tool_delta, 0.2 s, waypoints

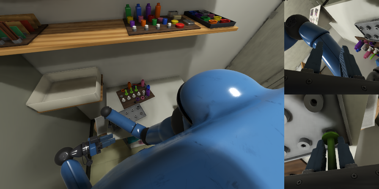R -260 794 358, -8 96 27, -94 1 -33, 26. L -182 616 140, 83 36 43, -56 50 66, 36. Base. Head -38 52. Camera 1638, 0 79 61, 100 0 0

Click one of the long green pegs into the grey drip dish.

R497499490500500500505 L500500500 B500500500
